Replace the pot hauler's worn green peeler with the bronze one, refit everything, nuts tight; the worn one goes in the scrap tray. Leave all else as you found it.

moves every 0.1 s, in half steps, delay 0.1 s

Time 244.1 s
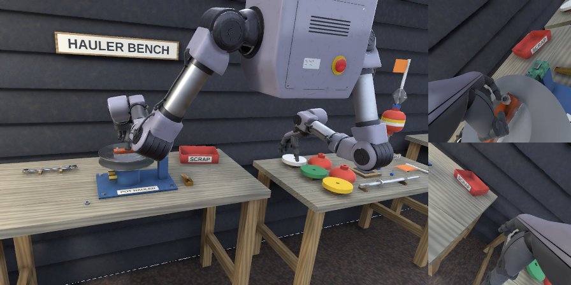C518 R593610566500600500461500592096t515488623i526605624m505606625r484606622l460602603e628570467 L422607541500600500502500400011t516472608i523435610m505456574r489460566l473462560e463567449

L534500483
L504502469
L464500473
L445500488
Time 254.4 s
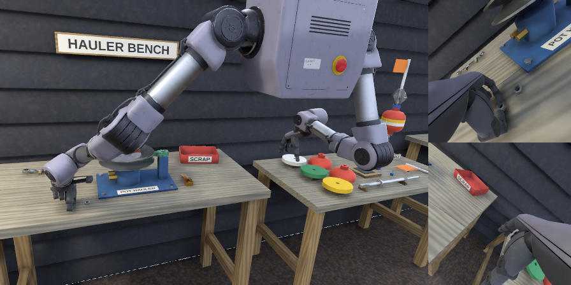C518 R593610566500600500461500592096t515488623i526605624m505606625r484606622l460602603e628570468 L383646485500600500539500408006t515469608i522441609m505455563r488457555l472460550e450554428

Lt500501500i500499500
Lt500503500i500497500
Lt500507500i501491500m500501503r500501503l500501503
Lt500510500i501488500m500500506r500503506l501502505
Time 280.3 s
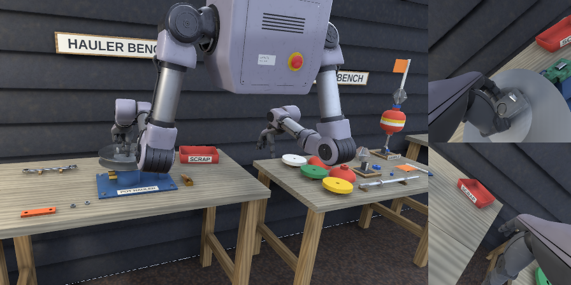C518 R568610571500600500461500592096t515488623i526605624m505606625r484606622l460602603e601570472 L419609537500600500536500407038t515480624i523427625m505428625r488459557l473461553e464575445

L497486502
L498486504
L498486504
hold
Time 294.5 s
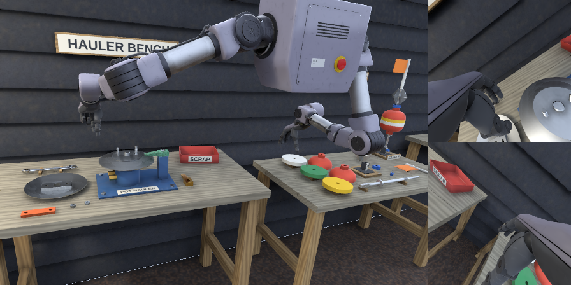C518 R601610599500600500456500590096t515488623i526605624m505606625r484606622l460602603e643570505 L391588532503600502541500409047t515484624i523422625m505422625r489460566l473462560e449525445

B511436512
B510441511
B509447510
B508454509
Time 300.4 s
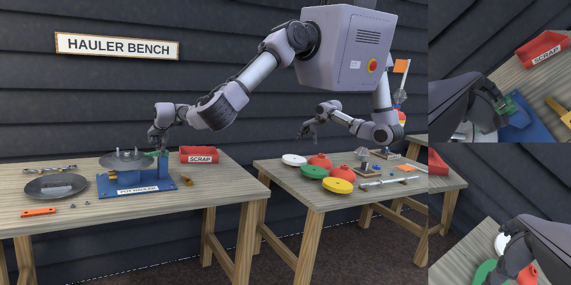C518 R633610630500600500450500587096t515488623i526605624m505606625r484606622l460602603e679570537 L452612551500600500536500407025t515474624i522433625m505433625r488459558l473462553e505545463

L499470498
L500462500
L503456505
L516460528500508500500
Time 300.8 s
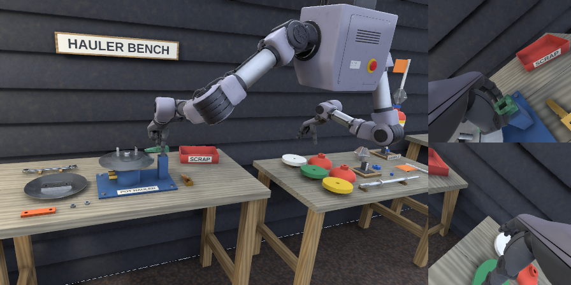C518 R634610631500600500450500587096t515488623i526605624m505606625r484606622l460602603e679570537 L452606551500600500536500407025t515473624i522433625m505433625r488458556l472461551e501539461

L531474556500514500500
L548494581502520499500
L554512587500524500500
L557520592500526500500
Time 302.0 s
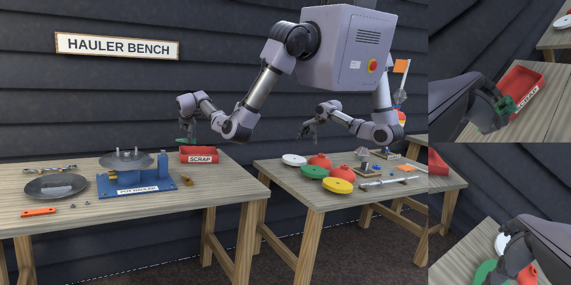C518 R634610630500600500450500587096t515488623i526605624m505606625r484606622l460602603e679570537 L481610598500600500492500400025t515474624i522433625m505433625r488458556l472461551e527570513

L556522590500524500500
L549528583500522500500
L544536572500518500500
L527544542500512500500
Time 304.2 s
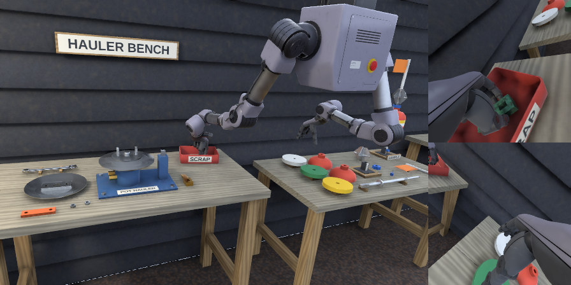C518 R634610630500600500450500587096t515488623i526605624m505606625r484606622l460602603e679570537 L495640621500600501470501404025t515474624i522433625m505433625r488458556l472461551e533564541

hold
hold
hold
hold
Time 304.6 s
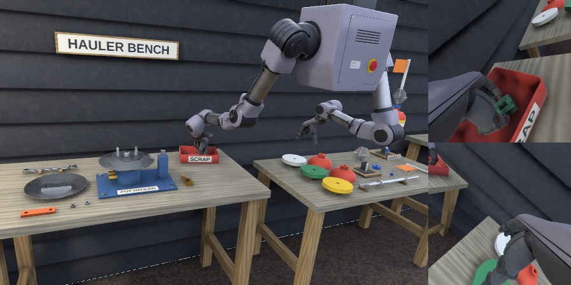C518 R633610630500600500450500587096t515488623i526605624m505606625r484606622l460602603e679570537 L495640621500600501470501404025t516474624i522433625m505434625r488457555l472460551e533564541

Lt501481495i499510498m500509497
Lt501500500i500501500m500501500
Lt500501500i500499500m500499500
L500500500
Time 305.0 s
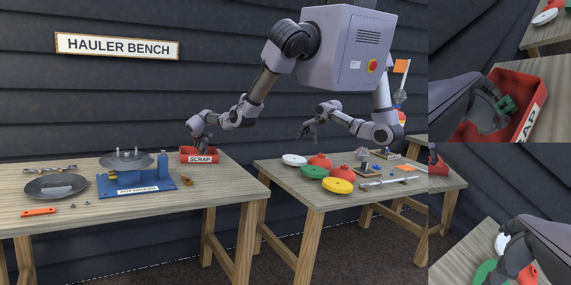C518 R633610630500600500450500587096t515488623i526605624m505606625r484606622l460602603e679570537 L495640621500600501470501404028t516476624i522432626m505433626r488457555l472460551e533564541

Lt500500499i500499499m500499499
Li500499500
Lt500504500i500495500m500495500r500500501
Lt499508500i501492500m500492500r500502505l500501504
Lt499509500i501492500m500491500r500501505l501503505
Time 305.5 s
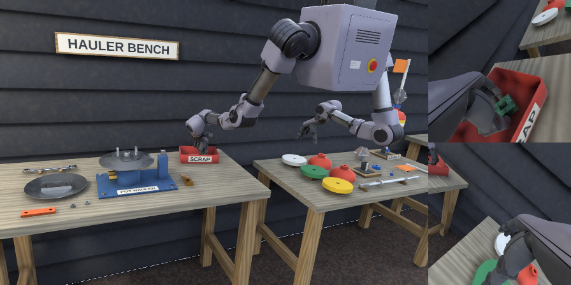C518 R633610630500600500450500587096t515488623i526605624m505606625r484606622l460602603e679570537 L495640621500600501470501404033t516478624i523429625m505430625r488457556l472460551e533564541

Lt499505500m500495500r500501505l501502506
Li500499500r500501505l500501504
Lr500501505l500500503
Lt500499500r500501503
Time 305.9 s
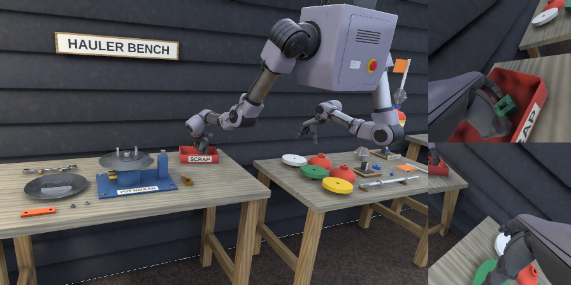C518 R633610630500600500450500587096t515488623i526605624m505606625r484606622l460602603e679570537 L495640621500600501470501404049t515486624i523421625m505422625r489459562l473462557e534564541

Ll500500501
Lr500500501
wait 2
L500484500
L500466500
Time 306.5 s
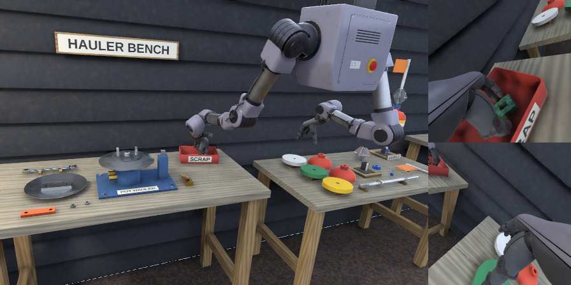C518 R633610630500600500450500587096t515488623i526605624m505606625r484606622l460602603e679570537 L495640621500600501470501404048t515485624i523422625m505422625r489460566l473462559e534564541

L500444500
L500430496
L493428471501510502500
L490438440503520505500
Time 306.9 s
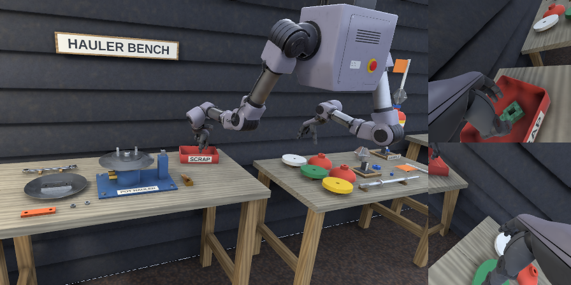C518 R633610630500600500450500587096t515488623i526605624m505606625r484606622l460602603e679570537 L495628621499600501470501405048t515485624i523422625m505422625r489460566l473462559e535567538

L486466412504530507500
L483492397507536507500
L480506389507538507500
L479508387508538509500
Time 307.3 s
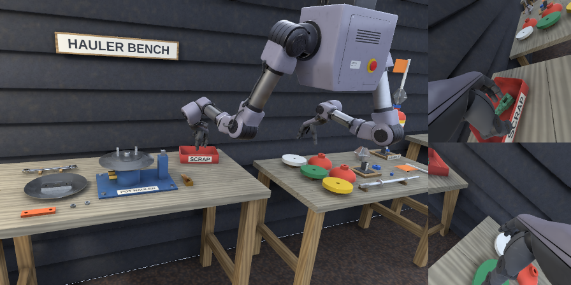C518 R633610630500600500450500587096t515488623i526605624m505606625r484606622l460602603e679570537 L492622603494600506450502413048t515485624i523422625m505422625r489460566l473462559e532571522

L480510389508538509500
L482510390507538507500
L480508389507538507500
L480508392507538507500
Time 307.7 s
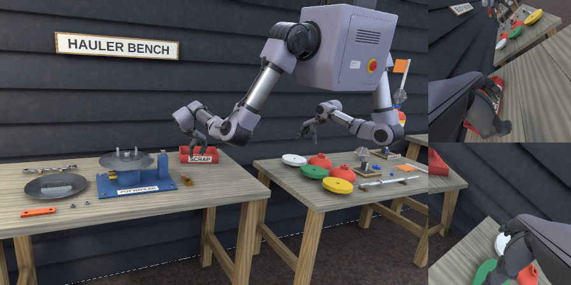C518 R633610630500600500450500587096t515488623i526605624m505606625r484606622l460602603e679570537 L488623580490599514429503430048t515485624i523422625m505422625r489460566l473462559e523569499

L480508389508538509500
L481508393508536509500
L481512393505536508500
L481518405504532507500
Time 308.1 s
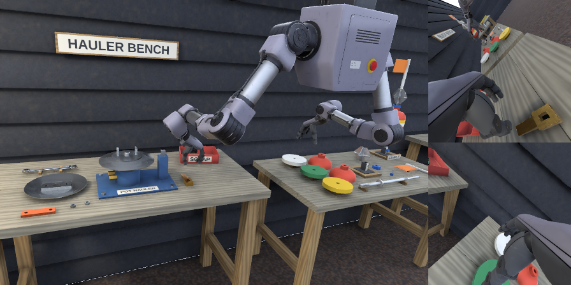C518 R633610630500600500450500587096t515488623i526605624m505606625r484606622l460602603e679570537 L484625558488597522413501451048t515485624i523422625m505422625r489460566l473462559e514560478

L488534437503522505500
L494546473503510501500
L503534498
L501516502
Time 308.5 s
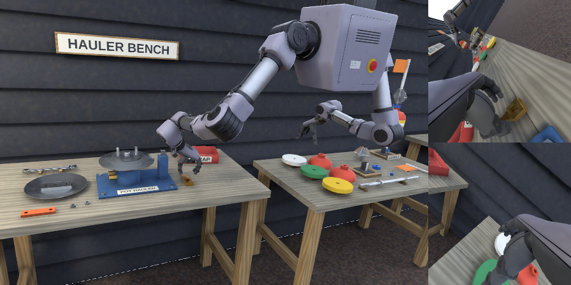C518 R634610630500600500450500587096t515488623i526605624m505606625r484606622l460602603e679570537 L482632547489596526407500464048t515485624i523422625m505422625r489460566l473462559e511555471

L499502498498500501500
hold
hold
hold
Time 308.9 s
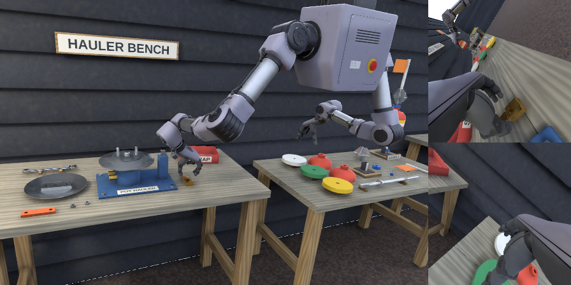C518 R633610630500600500450500587096t515488623i526605624m505606625r484606622l460602603e679570537 L482632547489596526407499464048t515485624i523422625m505422625r489460566l473462559e512556472

hold
L500520500
L501538502
L502544503
L501536502
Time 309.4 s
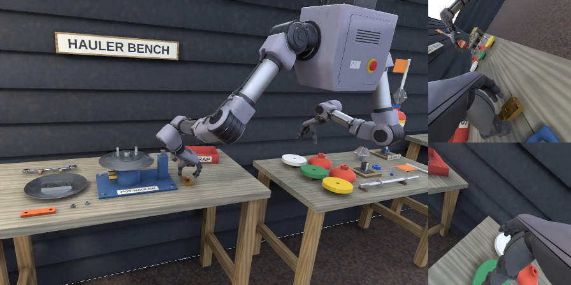C518 R633610630500600500450500587096t515488623i526605624m505606625r484606622l460602603e679570537 L482636547489596526407499464048t515485624i523422625m505422625r489460566l473462559e514559475

L499522498498500501500
L500508500
hold
hold
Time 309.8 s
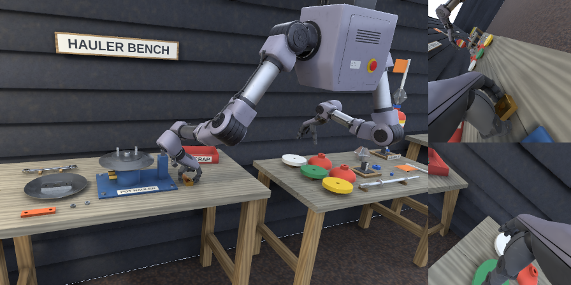C518 R633610630500600500450500587096t515488623i526605624m505606625r484606622l460602603e679570537 L482641547489596525407499464048t515485624i523422625m505422625r489460566l473462559e516561478

Lt500497500i500503500m500503500
Lt500495500i500505500m500505500
Lm500505500
Lt500496500i500505500m500505500
Li500505500m500505500
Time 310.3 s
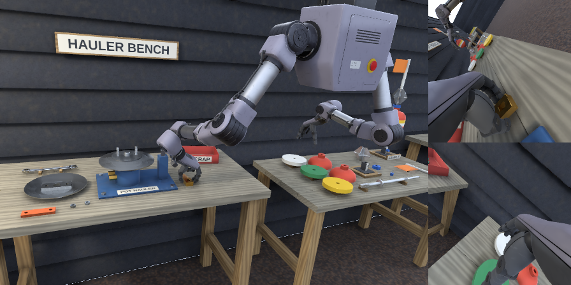C518 R633610630500600500450500587096t515488623i526605624m505606625r484606622l460602603e679570537 L482641547489596525407499464039t515480624i523426625m505427625r489460566l473462559e516561478

Lt500497500i500505500m500505500
Lt500497500i500505500m500505500
Lt500497500i500505500m500505500
Lt500497500i500505500m500499500
Lt500495499i500503499m500503499
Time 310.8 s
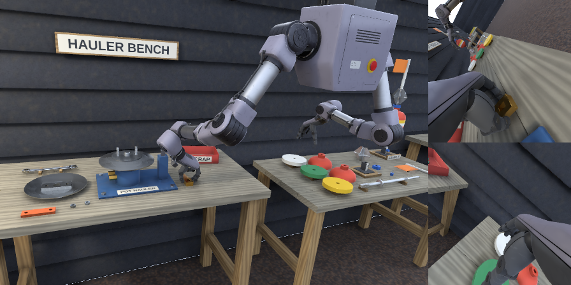C518 R634610630500600500450500587096t515488623i526605624m505606625r484606622l460602603e679570537 L482641547489596525407499464029t515477624i522432626m505433626r489460566l473462559e516561478

Lt501480495i499509497m500510496r500500497l500500498
Lt503468489i499516495m500517493
Lt504464486i499518494m500518492r500500497l500500497
Lt504464486i498519494m500519492r500500497
Lr500500497l500500498
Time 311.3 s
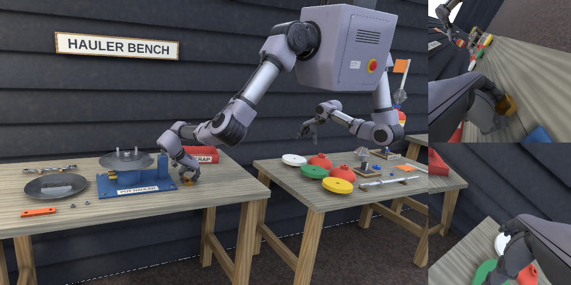C518 R633610630500600500450500587096t515488623i526605624m505606625r484606622l460602603e679570537 L482641547489596525407499464026t515475624i522434625m505434625r489460563l473462557e516561478

Lr500500497l500500498
Lr500499497l500500498
L500494500
L500486500r500499497l500499498
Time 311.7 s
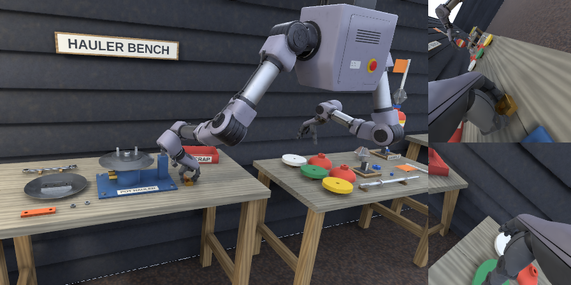C518 R633610630500600500450500587096t515488623i526605624m505606625r484606622l460602603e679570537 L482641547489596525407499464026t515475624i522434625m505435625r489460560l473462555e516561478

L497476499
L497472499
L498462501t504464485r500499499l500499499
L498452501500498500500
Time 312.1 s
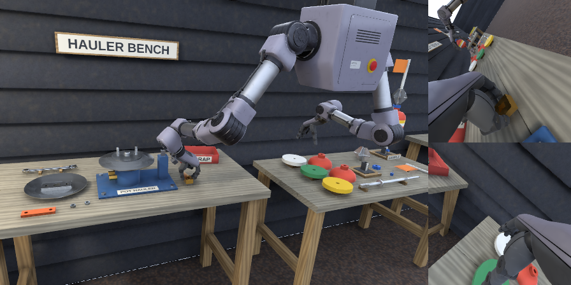C518 R633610630500600500450500587096t515488623i526605624m505606625r484606622l460602603e679570537 L482638547489596525407499464026t515475624i522434625m505435625r488458556l473462552e514559476

L498438504500490500500
L495430510502478499500l500499499
L495430515502468499500
L495438518502464499500
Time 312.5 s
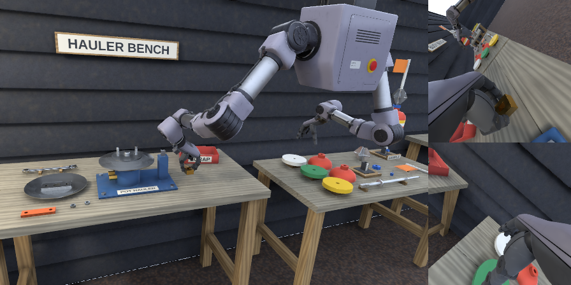C518 R633610630500600500450500587096t515488623i526605624m505606625r484606622l460602603e679570537 L481626548487596524410498457025t515475624i522434625m505434625r488457556l472460551e510552468

L495444518500462500500
L493448519500462500500
L493448519502460499500
L491448520502460499500
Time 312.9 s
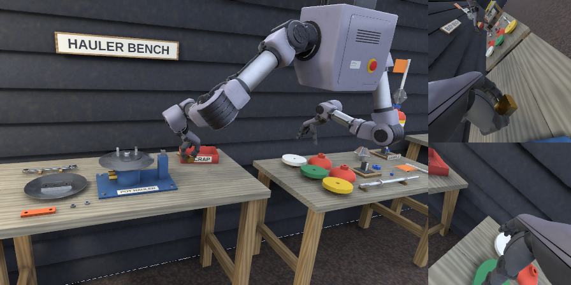C518 R634610630500600500450500587096t515488623i526605624m505606625r484606622l460602603e679570537 L480614552481596520424498435025t515475624i522434625m505434625r488457556l472460551e505543461

L490450518502462499500
L489454519503462501500
L485456517501460502500
L482462516500460500500
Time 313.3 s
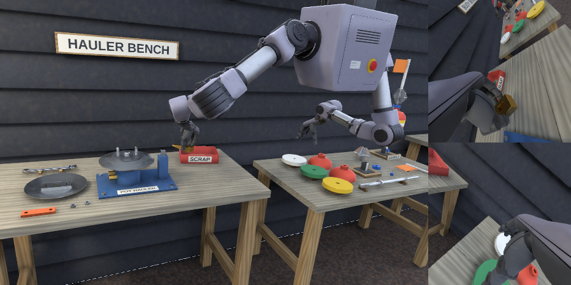C518 R633610630500600500450500587096t515488623i526605624m505606625r484606622l460602603e679570537 L478604555477596515445500416025t515475624i522434625m505434625r488457556l472460551e501534456

L475466516500460500500
L469472515500460500500
L461480513500460500500
L455488512503460501500
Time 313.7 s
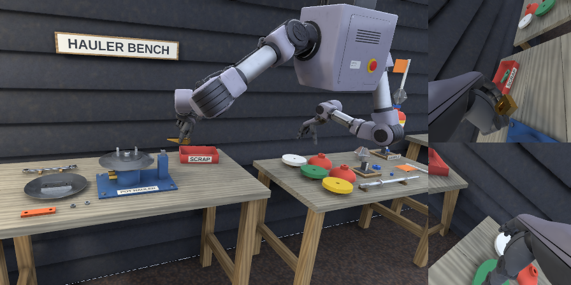C518 R633610630500600500450500587096t515488623i526605624m505606625r484606622l460602603e679570537 L473597558474596507471499404025t515475624i522434625m505434625r488457556l472460551e501535456

L452494507501462502500
L449498502500460500500
L451498494500460500500
L455498486501462502500
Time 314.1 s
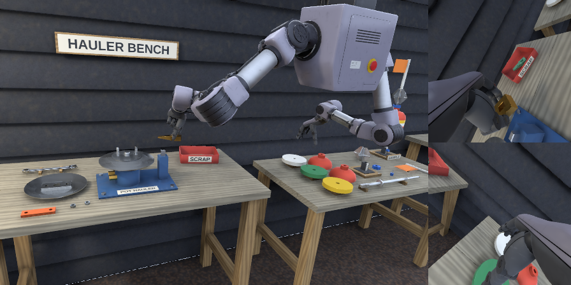C518 R634610630500600500450500587096t515488623i526605624m505606625r484606622l460602603e679570537 L463596559473596500499500400025t515475624i522434625m505434625r488457556l472460551e504542460

L459500474499462503500
L465502468500464500500
L470514469500468500500
L480530480500480500500
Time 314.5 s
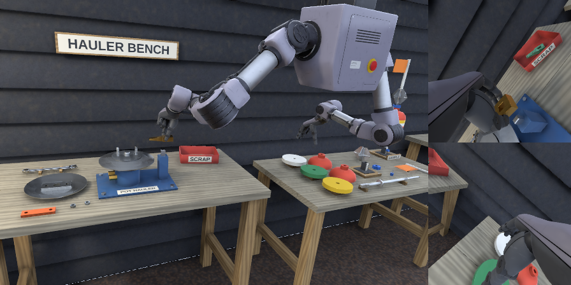C518 R634610630500600500450500587096t515488623i526605624m505606625r484606622l460602603e679570537 L455596555474596493526500403025t515475624i522434625m505434625r488457556l472460551e505542460

L493534490498490501500
L499520498
hold
hold
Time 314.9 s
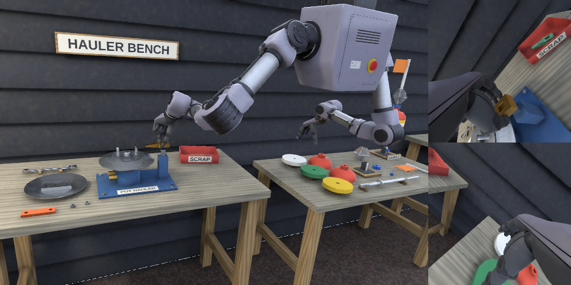C518 R634610630500600500450500587096t515488623i526605624m505606625r484606622l460602603e679570537 L452602552475596490535500406025t515475624i522434625m505434625r488457556l472460551e509547461

hold
hold
L500498500
hold
Lt505464485
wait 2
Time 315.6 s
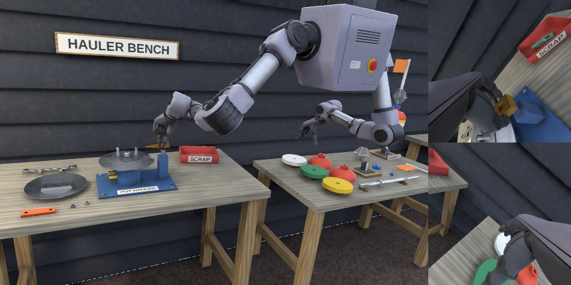C518 R634610630500600500450500587096t515488623i526605624m505606625r484606622l460602603e679570537 L452602552475596490535500406025t515475624i522434625m505434625r488457556l472460551e509547461

L500500500
L498504501497498502500
L498506501496496500500
L499506503
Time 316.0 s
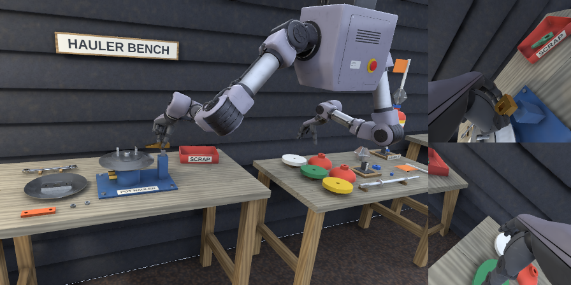C518 R633610630500600500450500587096t515488623i526605624m505606625r484606622l460602603e679570537 L452603552474596489535499407025t516475624i522434625m505434625r488457556l472460551e510549462

L500506500
L499508498
L500508500
L500508500
